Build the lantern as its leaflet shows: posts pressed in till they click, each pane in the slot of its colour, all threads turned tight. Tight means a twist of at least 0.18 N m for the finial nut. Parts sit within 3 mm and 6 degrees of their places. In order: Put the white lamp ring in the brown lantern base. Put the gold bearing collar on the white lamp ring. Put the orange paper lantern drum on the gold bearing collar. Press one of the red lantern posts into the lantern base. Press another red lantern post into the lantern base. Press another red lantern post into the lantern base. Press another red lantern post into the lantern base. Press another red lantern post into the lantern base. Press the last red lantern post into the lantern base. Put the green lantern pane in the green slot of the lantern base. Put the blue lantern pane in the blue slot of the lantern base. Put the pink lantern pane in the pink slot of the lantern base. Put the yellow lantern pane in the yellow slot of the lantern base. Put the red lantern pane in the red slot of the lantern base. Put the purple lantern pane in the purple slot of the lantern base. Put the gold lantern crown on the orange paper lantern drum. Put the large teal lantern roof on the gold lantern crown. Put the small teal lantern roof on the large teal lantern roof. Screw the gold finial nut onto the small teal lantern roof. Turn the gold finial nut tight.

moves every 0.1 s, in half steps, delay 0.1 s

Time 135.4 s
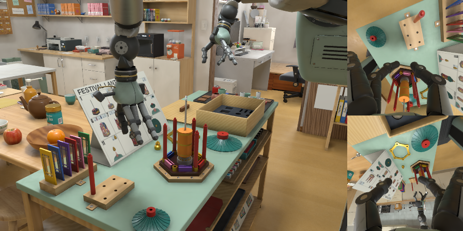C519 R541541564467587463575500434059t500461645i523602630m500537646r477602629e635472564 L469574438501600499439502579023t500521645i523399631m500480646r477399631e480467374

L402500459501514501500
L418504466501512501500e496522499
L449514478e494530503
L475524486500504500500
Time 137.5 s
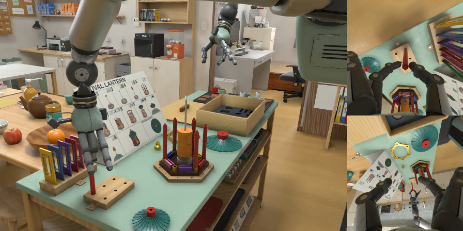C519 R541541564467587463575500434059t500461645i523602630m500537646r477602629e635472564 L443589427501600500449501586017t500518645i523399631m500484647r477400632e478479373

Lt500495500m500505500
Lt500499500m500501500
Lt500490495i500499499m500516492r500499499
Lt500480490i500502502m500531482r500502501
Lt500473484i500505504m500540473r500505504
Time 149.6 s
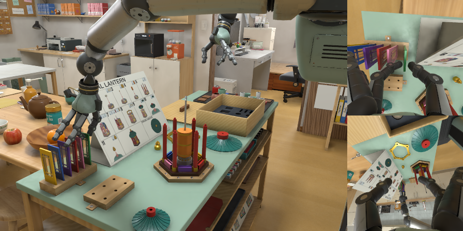C519 R541542564467587463575500434059t500461645i523602630m500537646r477602629e635473564 L429589468485599508551501586012t500516645i523397629m500486647r477402634e486487410

Lt500495500m500506500
Lt500495500m500506500
Lt500496498m500507497r500496496
Lt500490495i500503502m500517491r500498498
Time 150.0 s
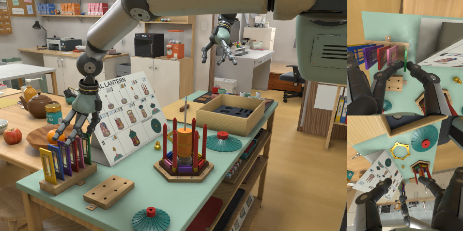C519 R541541564467587463575500434059t500461645i523602630m500537646r477602629e635473564 L428589468485598508551501586002t500510646i523398629m500491648r477402633e486487410

Lt500483491i500506505m500526484r500501501
Lt500482490i500506505m500527483r500504503
Lt500481490i500506505m500528483r500505504
L503494497i500506505m500527484r500505504
L503488497i500507505r500505503
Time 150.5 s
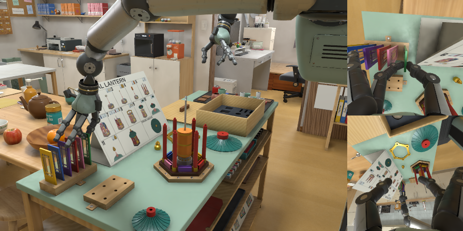C519 R541542564467587463575500434059t500461645i523602630m500537646r477602629e635473564 L428589468485598508551501586000t500509644i523404634m500493646r477406637e486487410

L503478497i500507505
L503466497r500503502
L506452494501494499500i500504503r500505503
L513444493500484497500
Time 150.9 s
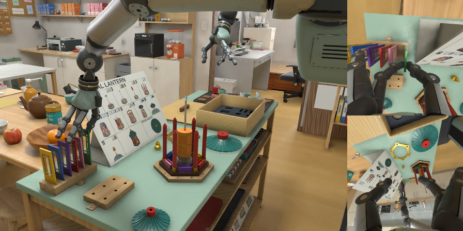C519 R541542564467587463575500434059t500461645i523602630m500537646r477602629e635473564 L429585468485598508551501586000t500509644i523411640m500493646r477411640e485484409

L530454493499462496500i500501500r500503502
L547468496499438496500i500499499r500502501
L561482498499418493500
L568488505499408493500
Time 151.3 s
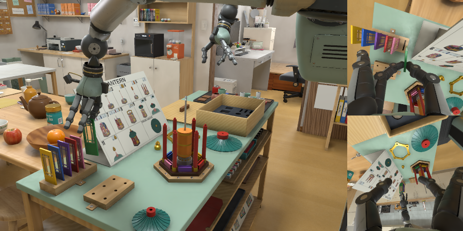C519 R541541564467587463575500434059t500461645i523602630m500537646r477602629e635473564 L434575468485599504525500597000t500509644i523415643m500493646r477415642e485479406

L571494514499404493500e516506538
L574496522501400493500r500502501e521494544
L572496529501398496500e527490549
L575498535500396500500e531494554
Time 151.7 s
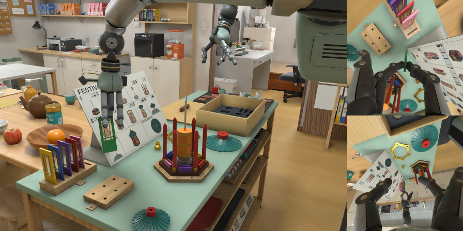C519 R541541564467587463575500434059t500461645i523602630m500537646r477602629e635472564 L449574471492600496455500589000t500509644i523416643m500493646r477417643e487478412

L574500539500398500500e534500554
Re493490501 L572498544500400500500e537500554
L572502544500398500500e538504555
L572500544501398499500e534504545
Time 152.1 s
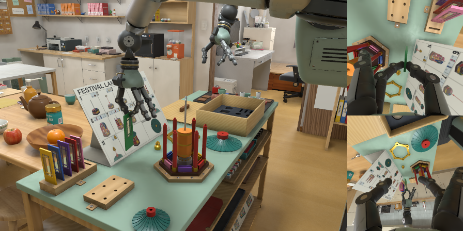C519 R541542564467587463575500434059t500461645i523602630m500537646r477602629e635473564 L465574481499600491405501532000t500509644i523416643m500493646r477418644e493477422

L574504542501398499500e528512537
L575502544501398499500e524512530
L578502541500398497500e520506525
L579502537499400496500e517512520
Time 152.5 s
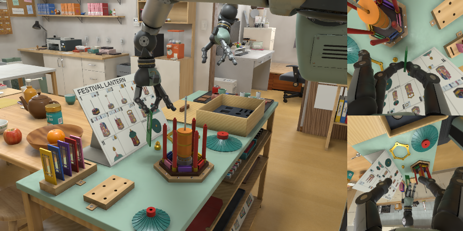C519 R541542564467587463575500434059t500461645i523602630m500537646r477602629e635472564 L481575492506600493410503456000t500509644i523416643m500493646r477418644e498478429

L579500534497402494500e510514516
L578502527499408493500e500522503
L572500518501418493500e489516489
L562502505501432493500e486512483
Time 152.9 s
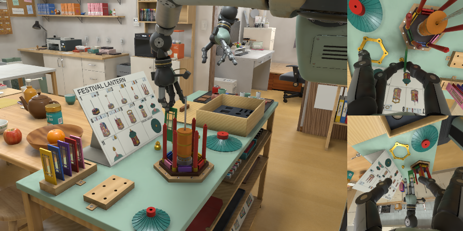C519 R541541564467587463575500434059t500461645i523602630m500537646r477602629e635472564 L498575500514599499462504407000t500509644i523416643m500493646r477418644e499480431

L542502491503454494500e482512476
L527506482501472496500e480514477
L513504482501486499500
L506502486
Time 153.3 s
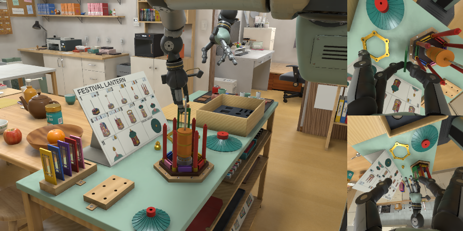C519 R541542564467587463575500434059t500461645i523602630m500537646r477602629e635472564 L508576500517598505499506400000t500509644i523416643m500493646r477418644e495483425

hold
L500500494
hold
hold
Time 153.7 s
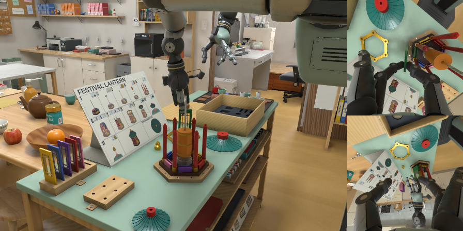C519 R541541564467587463575500434059t500461645i523602630m500537646r477602629e635473564 L509577499517598506501506400000t500509644i523416643m500493646r477418644e494483424

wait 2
L501498484
L499498470
L497500458
L497500449
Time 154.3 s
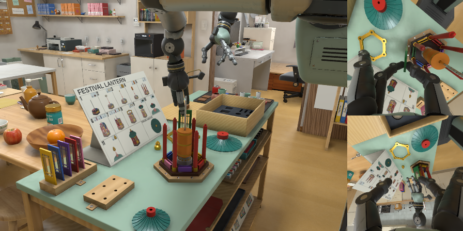C519 R541542564467587463575500434059t500461645i523602630m500537646r477602629e635473564 L509577497517598506501506400000t500509644i523416643m500493646r477418644e492483421

L498502459
L500504475
L501502490499500499500
hold
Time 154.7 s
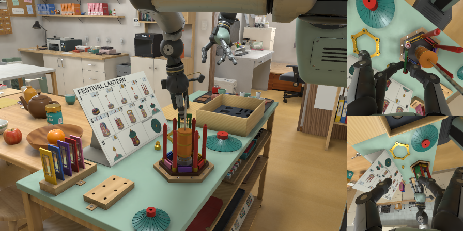C519 R541541564467587463575500434059t500461645i523602630m500537646r477602629e635473564 L508578488517598506501506400000t500509644i523416643m500493646r477418644e488484414

hold
hold
hold
hold
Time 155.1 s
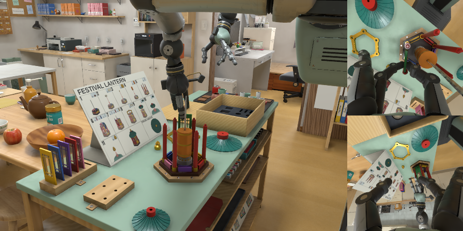C519 R541542564467587463575500434059t500461645i523602630m500537646r477602629e635473564 L508578488517598505501505400000t500509644i523416643m500493646r477418644e488484414

L500498497
L500498497
hold
hold
L500502497
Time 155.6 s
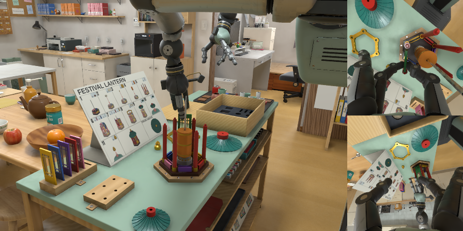C519 R541542564467587463575500434059t500461645i523602630m500537646r477602629e635473564 L508578488517598505501505400000t500509644i523416643m500493646r477418644e488484414

L501506499
L501510499
L500512497
L500508497
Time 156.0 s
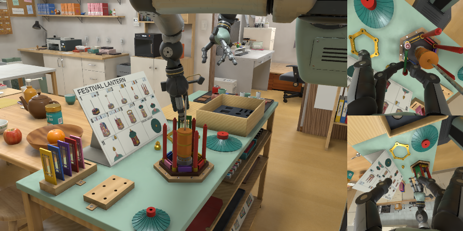C519 R541541564467587463575500434059t500461645i523602630m500537646r477602629e635473564 L508579488518598505501505400000t500509644i523416643m500493646r477418644e488485414

hold
hold
L500508497
L501518499
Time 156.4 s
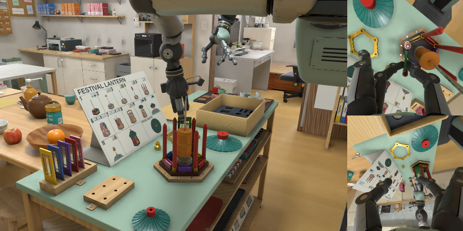C519 R541541564467587463575500434059t500461645i523602630m500537646r477602629e635473564 L508581488517598506501505400000t500509644i523416643m500493646r477418644e488486415

L501514499
hold
hold
hold
Lt500491496i500498499m500515493
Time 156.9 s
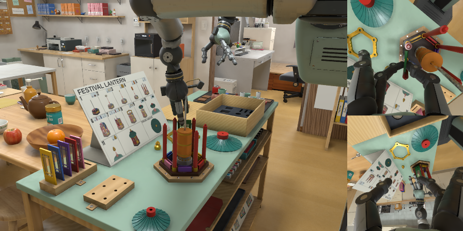C519 R541541564467587463575500434059t500461645i523602630m500537646r477602629e635473564 L508583489517598505501505400000t500509644i523416643m500493646r477418644e489487415

Lt500500501i500499500m500501500
Lt500501500m500499500
hold
Lt500501499i500501500m500500499
Lt500501499i500499500m500500499r500499499
Lt500505499i500497498m500495499r500495497
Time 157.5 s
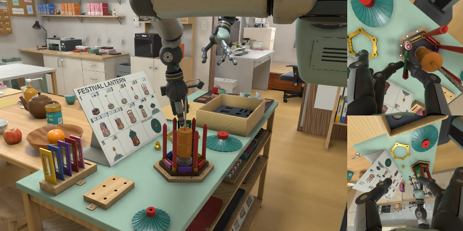C519 R541541564467587463575500434059t500461645i523602630m500537646r477602629e635473564 L508583489517598505501505400004t500511645i523416643m500490647r477418644e488487415

Lt500509500i500489493m500491499r500488492
Li500489492m500493500r500487491
Lt500504501i500490493r500487491
Li500495496r500491493
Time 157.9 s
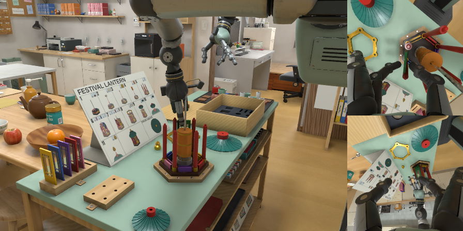C519 R541541564467587463575500434059t500461645i523602630m500537646r477602629e635473564 L508583489518598505501505400018t500518644i523407637m500483646r477407637e488487415

Li500495496r500493495
Lr500495496
Li500496497
Li500496497
Li500496497
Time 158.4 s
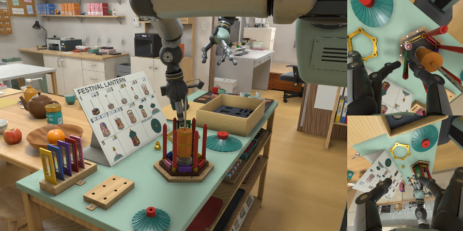C519 R541541564467587463575500434059t500461645i523602630m500537646r477602629e635473564 L508583489517598505501505400018t500519645i523403634m500483646r477398630e488487415

Li500496496
L501494499
L501490499
L501480496
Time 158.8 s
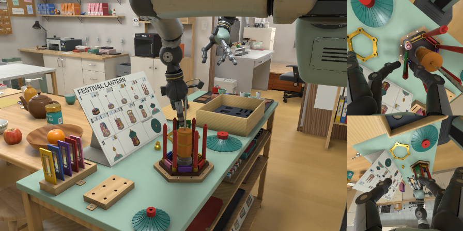C519 R541541564467587463575500434059t500461645i523602630m500537646r477602629e635473564 L508583489518598505501505400018t500519645i523400631m500483646r477398629e489487415

L500468494501502501500t500498500m500501500
L494456494501508501500t500498499m500502499
L484452490500518500500t500493498i500503503m500510497r500503502e500460500
L463464483499538499500t500499500i500499500m500502500r500500499
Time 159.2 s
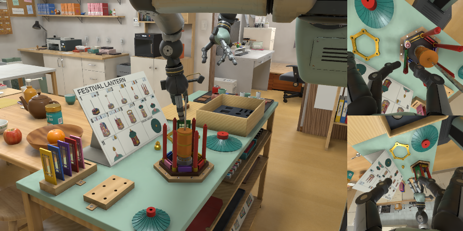C519 R541542564467587463575500434059t500461645i523602630m500537646r477602629e635473564 L508578488517598506500506400017t500518645i523398629m500483646r477398629e488484414

L445482476499560499500t500496499i500501501m500505499r500501500
L429498469499578499500t500501501i500499499m500497502r500498498
L416502462499588499500i500499499r500499500
L412504458497596500500t500502501r500500501e527468535
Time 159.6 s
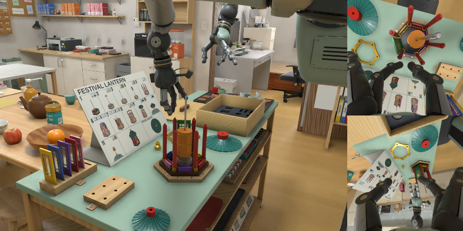C519 R541542564467587463575500434059t500461645i523602630m500537646r477602629e635472564 L499572484518598499466506406009t500515644i523399631m500488645r477399630e489476415

L412502458499600501500r500499500e530470538
L412500458499602501500e528474534
L409500455499602501500e517492523
L411502454497602503500e503506506
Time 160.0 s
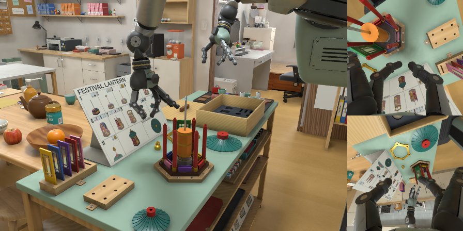C519 R541541564467587463575500434059t500461645i523602630m500537646r477602629e635473564 L477574474511598485408505461013t500516645i523399630m500486647r477397629e494469421

L412504452497602503500e491512492
L412502452499602501500e480514475
L412502452499602501500e473514459
L415502452500602503500e466516444
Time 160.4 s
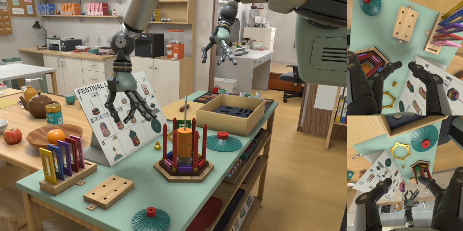C519 R541541564467587463575500434059t500461645i523602630m500537646r477602629e635473564 L457574465496598481407503536013t500516645i523399630m500486647r477398629e492470418

L415502452500602503500e464516434
L411500451501602501500e467512431
L412500452501602501500e474504435
L415498452501598501500e479506439
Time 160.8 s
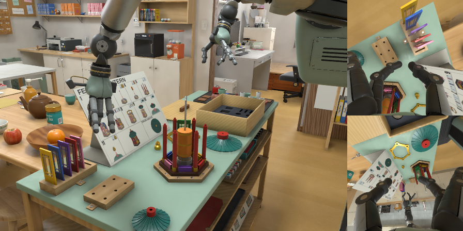C519 R541541564467587463575500434059t500461645i523602630m500537646r477602629e635473564 L437575455483598491458501591013t500516645i523399630m500486647r477398629e484472403

L418496455501594501500e484506451
L428500459501584499500e489518466
L441504466500570500500e490534476
L460516477501548501500e494540492
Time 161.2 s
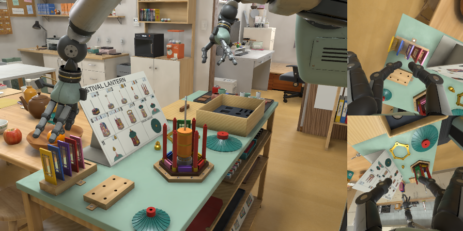C519 R541541564467587463575500434059t500461645i523602630m500537646r477602629e635473564 L421575446480598503519501598013t500516645i523399630m500486647r477398629e481473392

L477524486500528500500e497540506
L491518492500514500500
L499508496
L501504496
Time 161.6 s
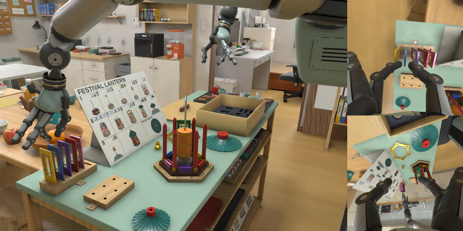C519 R541541564467587463575500434059t500461645i523602630m500537646r477602629e635473564 L413579442482598509549501587013t500516645i523399630m500486647r477398629e480480390

hold
hold
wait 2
L503498497
L504498499
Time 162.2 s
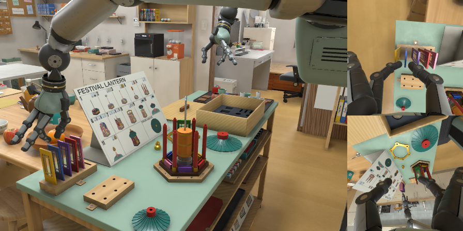C519 R541541564467587463575500434059t500461645i523602630m500537646r477602629e635473564 L412580442482598510550501587013t500516645i523399630m500486647r477398629e480480390

hold
hold
hold
L501514496
L501530496
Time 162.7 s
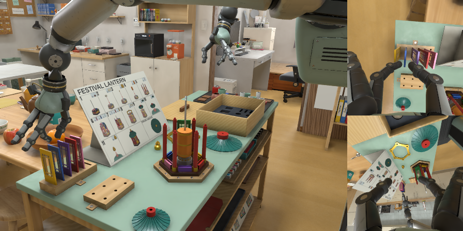C519 R541541564467587463575500434059t500461645i523602630m500537646r477602629e635473564 L413580442482598510550501587013t500516645i523399630m500486647r477398629e480480390

L503538497501500501500
L503534497t500498500i500499499m500502500
L503520497t500495500m500505500
hold
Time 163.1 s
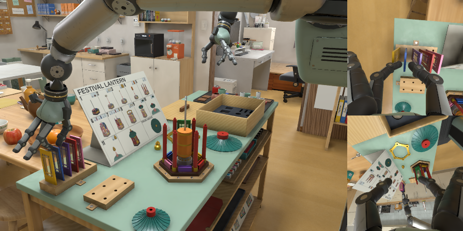C519 R541542564467587463575500434059t500461645i523602630m500537646r477602629e635473564 L413587442482598510550500587013t500516645i523399630m500486647r477398629e480485391

Lt500495500m500505500
Lt500495500m500505500
L501498496t500495500m500506500
Lt500496498m500507497
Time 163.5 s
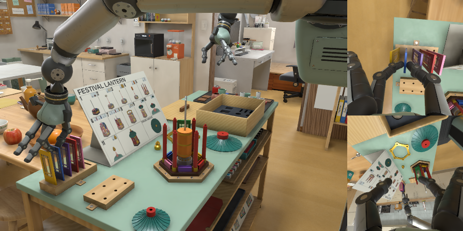C519 R541541564467587463575500434059t500461645i523602630m500537646r477602629e635473564 L413588443481598510550500587003t500511645i523399631m500491647r477398629e480486391

Lt500490495i500501501m500517491r500503502
Lt500483491i500504504m500526484r500506505
Lt500482490i500507506m500527483r500508507
Lt500481490i500508506m500527484r500506505
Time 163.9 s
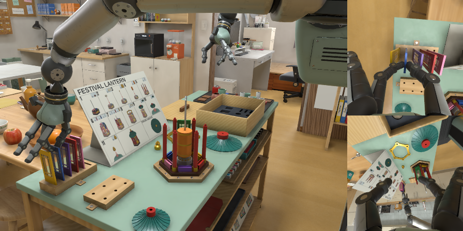C519 R541541564467587463575500434059t500461645i523602630m500537646r477602629e635473564 L413588442481598510550500587000t500510645i523401632m500493646r477402633e480486391

L503494497i500506505r500505503
L503488497i500506504r500504503
L501480496i500506504
L501470496501498499500
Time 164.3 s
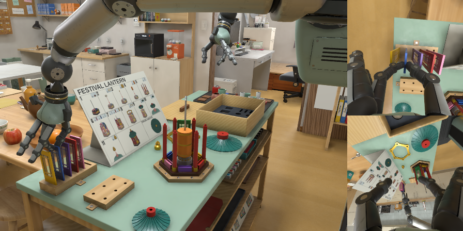C519 R541542564467587463575500434059t500461645i523602630m500537646r477602629e635473564 L413587442481598510550500587000t500509645i523409638m500493646r477411640e480485391

L504456496501494499500i500504503r500500499
L508448494499488499500
L521460490497466497500
L532478487499444496500i500498499r500506503
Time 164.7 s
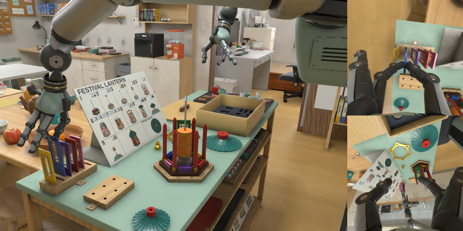C519 R541541564467587463575500434059t500461645i523602630m500537646r477602629e635473564 L413578442482598509545500589000t500509645i523413641m500493646r477412640e480479389

L541492487499426493500
L547498493500414492500r500507504
L552502504500406492500r500506503
L552502513501402493500
